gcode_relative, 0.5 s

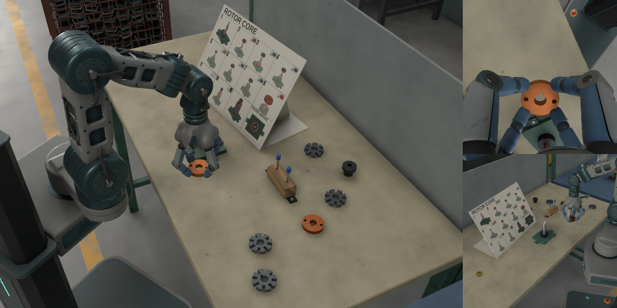R 270 -241 97, 0 -1 -100, 26 96 -1, 50, tips 0 -34 156, 34 0 156, 0 35 157, -35 0 157. Base. Camera -470 -881 1024, 60 43 -67, 58 -81 0

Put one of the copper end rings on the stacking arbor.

G91 G1 X95.0 Y66.6 Z54.5 A0.2 B-0.3 C24.6 S35.3
